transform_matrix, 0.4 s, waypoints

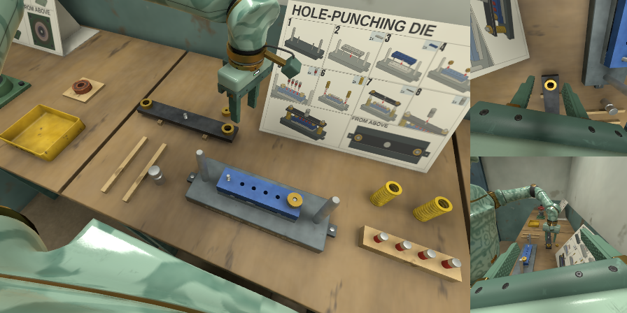R 453 -259 1231, 2 100 -9, 95 1 30, 110. L 489 148 967, -1 0 -100, -96 29 1, 50. Base. Camera 143 27 1331, 51 21 -84, 38 -92 0
right matrix: -0.301 0.953 0.017 0.453 0.095 0.012 0.995 -0.259 0.949 0.301 -0.094 1.231; gripper: 0.110
left matrix: -0.288 -0.958 -0.009 0.489 -0.958 0.288 -0.004 0.148 0.006 0.007 -1.000 0.967; gripper: 0.050
base: 0.000 0.000 0.000

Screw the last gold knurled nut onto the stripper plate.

right matrix: -0.302 0.953 0.017 0.453 0.095 0.013 0.995 -0.259 0.949 0.302 -0.094 1.231
left matrix: 0.166 -0.986 -0.005 0.520 -0.986 -0.166 -0.005 0.181 0.004 0.006 -1.000 0.947
